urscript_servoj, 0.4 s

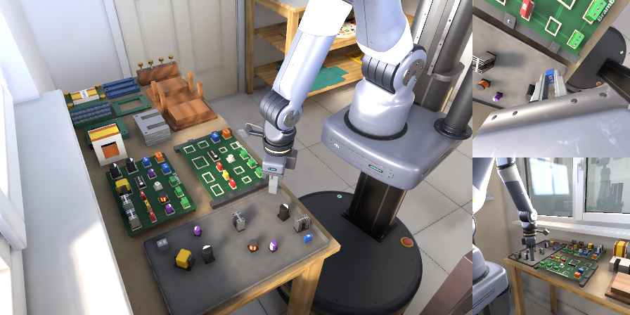R joints 10 40 115 0 25 46, 386 -57 43, 1 0 -100, -83 -56 0, 15. Torso joints 487. Base. Camera 832 337 655, -48 -58 -66, -76 65 -2
servoj([0.1735, 0.6915, 1.9997, -0.0017, 0.4416, 0.8050])
rq_move(221)
set_torso([0.487])
set_base([0.000, 0.000, 0.0000])

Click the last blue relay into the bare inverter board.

servoj([0.5070, 0.6271, 1.9597, 0.0002, 0.5486, 0.8861])
rq_move(255)
